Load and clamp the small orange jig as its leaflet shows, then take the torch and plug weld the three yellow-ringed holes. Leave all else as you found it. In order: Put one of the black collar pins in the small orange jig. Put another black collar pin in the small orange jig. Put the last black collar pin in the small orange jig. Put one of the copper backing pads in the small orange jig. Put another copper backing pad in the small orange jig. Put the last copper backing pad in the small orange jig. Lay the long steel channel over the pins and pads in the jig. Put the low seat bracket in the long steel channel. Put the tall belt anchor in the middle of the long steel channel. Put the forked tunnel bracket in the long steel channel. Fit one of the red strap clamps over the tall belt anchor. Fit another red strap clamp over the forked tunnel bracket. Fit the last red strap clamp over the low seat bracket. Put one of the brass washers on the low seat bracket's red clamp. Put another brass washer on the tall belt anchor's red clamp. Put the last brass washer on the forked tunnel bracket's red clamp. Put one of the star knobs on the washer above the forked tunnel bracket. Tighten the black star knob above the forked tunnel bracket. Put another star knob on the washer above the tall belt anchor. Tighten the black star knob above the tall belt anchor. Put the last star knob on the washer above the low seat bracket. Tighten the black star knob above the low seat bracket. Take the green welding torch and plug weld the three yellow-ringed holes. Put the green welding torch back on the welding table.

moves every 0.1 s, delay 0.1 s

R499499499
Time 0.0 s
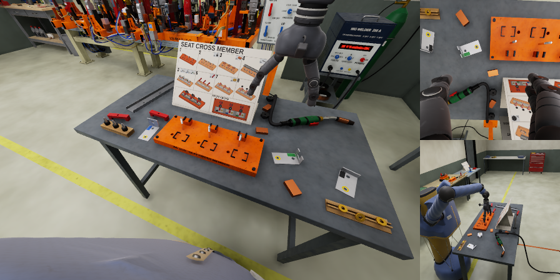C546 R556561360499600500409499541152t500408677i515590678m485590678e631455280 E524547

R499498499
R498496499e501498501
R498492500e501494501
R498488500e501491501
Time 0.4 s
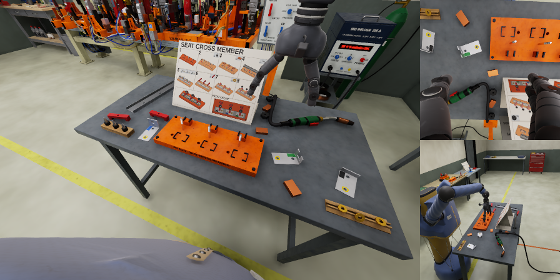C546 R556561360499600500409499541152t500408677i515590678m485590678e631456279 E524547

R499486499e502488501
R499483499e502485501
R499479500e501482501
R498476500e501480500
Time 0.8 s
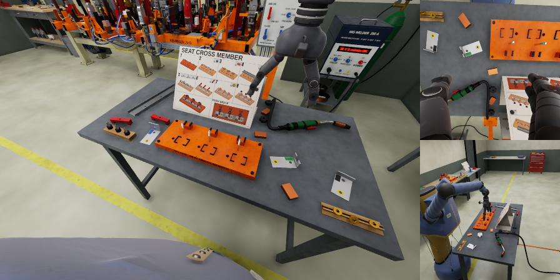C546 R556561360499600500409499541152t500408677i515590678m485590678e631456279 E524547

R498473499e500479500
R498474499e501479500
R499475500e501479500
R499476500e501479500
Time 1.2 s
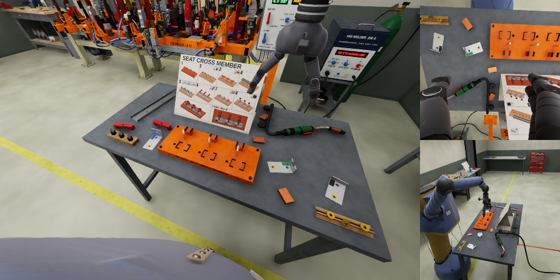C546 R556560360499600500409499541152t500408677i515590678m485590678e631456279 E524547

R499477499e501480501
R498478499e501480501
R498478500e501480501
R499477500e501480501
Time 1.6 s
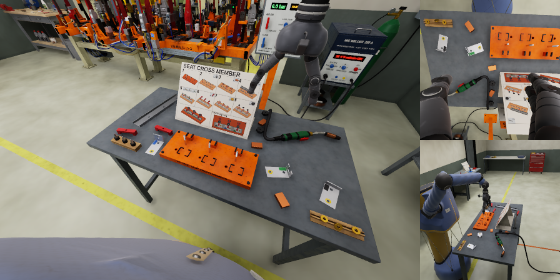C546 R556560359499600500409499541152t500408677i515590678m485590678e631456279 E524547

R499478499e502480501
R499477499e502480501
R498476499e501479501
R498477500e501479501
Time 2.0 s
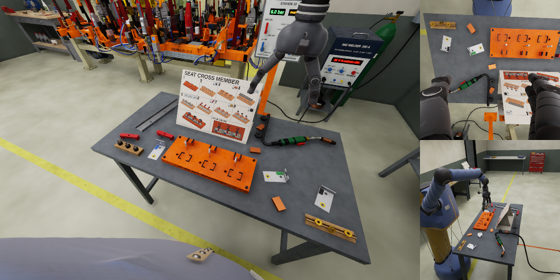C546 R556559360499600500409499541152t500408677i515590678m485590678e631456279 E524547

R498477500e501479501
R499477499e501480501
R498477499e502480501
R498477499e501480501
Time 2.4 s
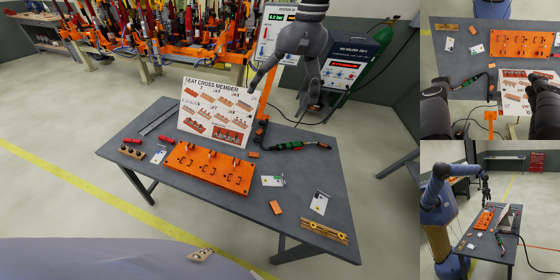C546 R556559359499600500409499541152t500408677i515590678m485590678e630456279 E524547

R498477500e501480501
R499478499e501481501
R499479499e502481501
R498477499e501480501
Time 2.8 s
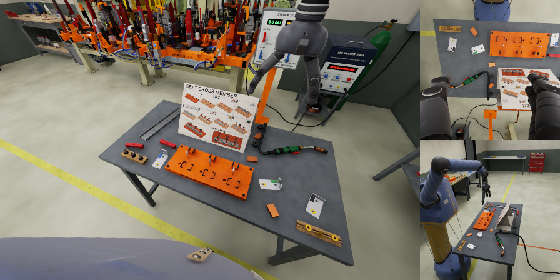C546 R556559359499600500409499541152t500408677i515590678m485590678e630456279 E524547

R498477500e501480501
R498478500e501480501
R498477499e501480501
R498478499e502480501
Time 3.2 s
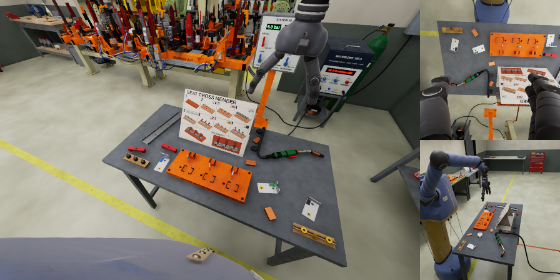C546 R556560360499600500409499541152t500408677i515590678m485590678e630456279 E524547

R499477499e502480501
R499477499e501480501
R498477499e501480500
R498477500e501480501
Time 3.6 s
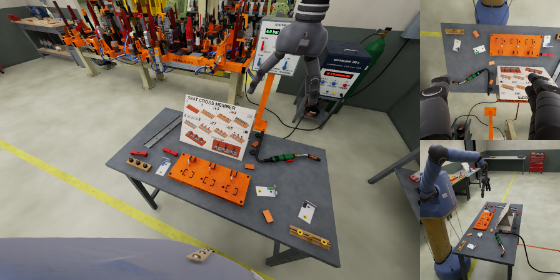C546 R556559359499600500409499541152t500408677i515590678m485590678e630456279 E524547

R498478500e501480501
R498477499e501480501
R498477499e501480501
R498477499e502480501
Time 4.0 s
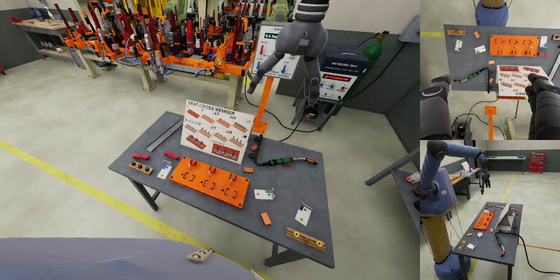C546 R556559359499600500409499541152t500408677i515590678m485590678e630456279 E524547

R498478499e502480501
R498477499e501480501
R498477500e501480501
R498478500e501480501
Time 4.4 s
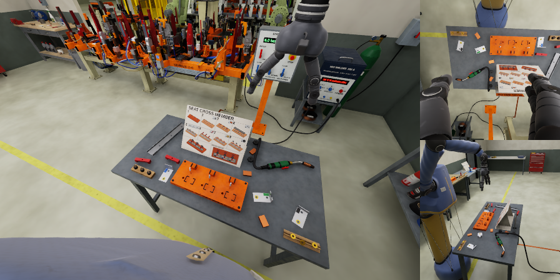C546 R556559359499600500409499541152t500408677i515590678m485590678e630456279 E524547

R498480499e502481502
R498483499e503483503
R498487499e503487502
R499491499e502492501
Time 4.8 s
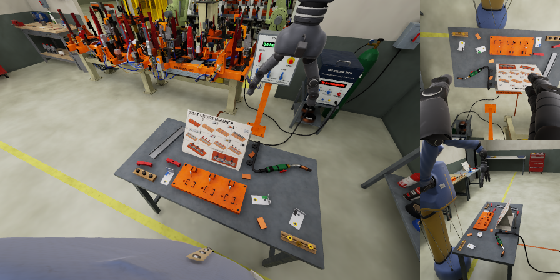C546 R556561360499600500409499541152t500408677i515590678m485590678e630456279 E524547

R498494499e502497500
R498496499
hold
hold
hold
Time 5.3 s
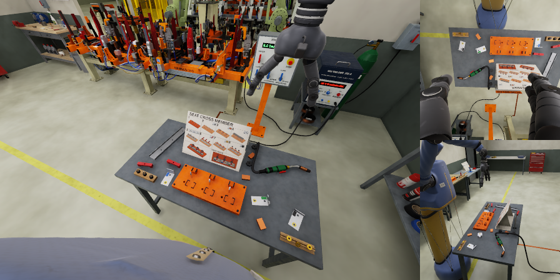C546 R556561359499600500409499541152t500408677i515590678m485590678e631455279 E524547

B500503500
B499510500
B499520500
B499529501
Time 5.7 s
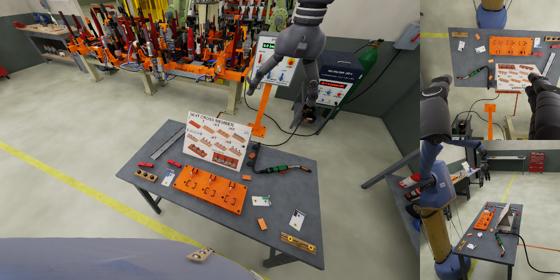C546 R555561360499600500409499541152t500408677i515590678m485590678e630455280 E524547

B498538501
B497546501
B497554501
B496560502
